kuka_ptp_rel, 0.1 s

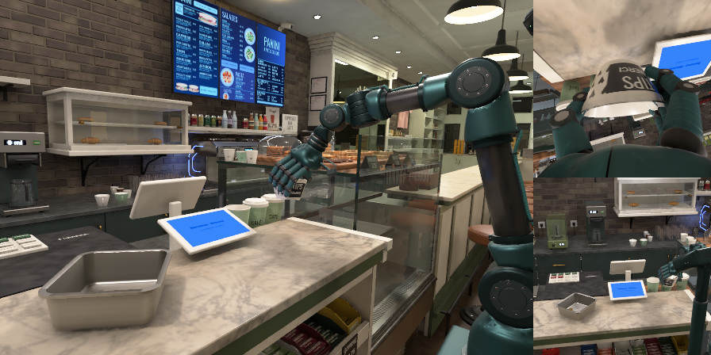R joints 1 9 98 -19 43 -73, 594 71 151, 47 22 -86, -3 97 24, 86, tips 0 -53 144, 35 39 147, 12 48 147, -12 53 146, -35 50 146. Camera -10 875 301, 65 -75 -12, -75 -66 3

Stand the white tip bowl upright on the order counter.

PTP_REL {A1 -0.12, A2 0.27, A3 2.35, A4 3.07, A5 -3.00, A6 -3.97}
GRIP(70.8)
